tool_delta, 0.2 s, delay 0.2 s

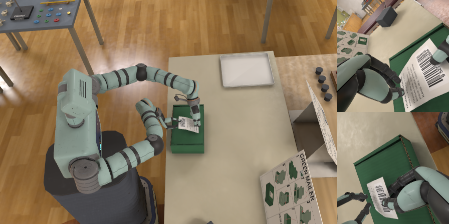R -93 1386 943, 98 16 11, -10 91 -40, 3, tips 13 32 105, 18 47 105, 4 47 105. L -9 1399 941, 0 100 0, -28 0 96, 8, tips 13 -29 104, 18 -49 105, 4 -50 105. Base. Camera 1519, -9 80 59, 99 11 0

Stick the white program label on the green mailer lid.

R499504504500500500499t500500500i500500501m500500500 L506501521t500500500i500500500m500500500 B500500500
